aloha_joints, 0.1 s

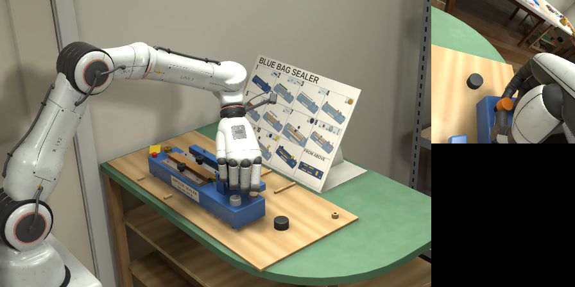R joints -1 29 86 -66 106 95, 607 -122 81, -1 -2 -100, -49 -87 2, 8, tips 24 46 154, 26 86 156, 9 63 102, -14 58 91, -31 57 82. Torso joints 457. Base. Camera -321 -1293 960, 52 73 -44, 80 -60 -5
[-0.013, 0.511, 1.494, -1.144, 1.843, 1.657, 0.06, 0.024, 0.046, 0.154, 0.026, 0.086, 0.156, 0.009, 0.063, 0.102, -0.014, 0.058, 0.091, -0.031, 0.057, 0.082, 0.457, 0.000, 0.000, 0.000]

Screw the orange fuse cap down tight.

[-0.013, 0.511, 1.492, -1.144, 1.843, 1.656, 0.08, 0.027, 0.042, 0.154, 0.025, 0.090, 0.157, 0.009, 0.063, 0.102, -0.014, 0.058, 0.091, -0.030, 0.057, 0.082, 0.457, 0.000, 0.000, 0.000]
